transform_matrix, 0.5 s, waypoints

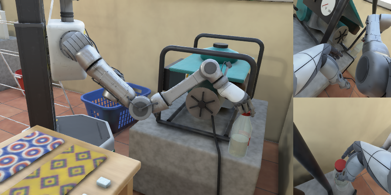R 726 -609 216, 57 5 -82, 9 -100 0, 36, tips 13 15 134, 16 86 136, 7 48 74, -11 43 67. L 386 -348 110, 20 -91 -37, -98 -22 0, 93, tips 10 3 134, 25 -106 136, 6 -106 135, -11 -106 131. Camera 34 -1352 631, 30 88 -38, 95 -31 4
right matrix: 0.814 0.089 0.574 0.726 0.073 -0.996 0.050 -0.609 0.576 0.001 -0.817 0.216; gripper: 0.036; thumb: 0.013 0.015 0.134; index: 0.016 0.086 0.136; middle: 0.007 0.048 0.074; ring: -0.011 0.043 0.067
left matrix: 0.078 -0.977 0.201 0.386 -0.365 -0.215 -0.906 -0.348 0.928 -0.003 -0.373 0.110; gripper: 0.093; thumb: 0.010 0.003 0.134; index: 0.025 -0.106 0.136; middle: 0.006 -0.106 0.135; ring: -0.011 -0.106 0.131

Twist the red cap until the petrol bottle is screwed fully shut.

right matrix: 0.817 0.369 0.443 0.727 0.328 -0.929 0.168 -0.609 0.474 0.008 -0.880 0.211; gripper: 0.034; thumb: 0.013 0.016 0.134; index: 0.016 0.086 0.135; middle: 0.007 0.047 0.080; ring: -0.011 0.044 0.071
left index: 0.025 -0.106 0.135
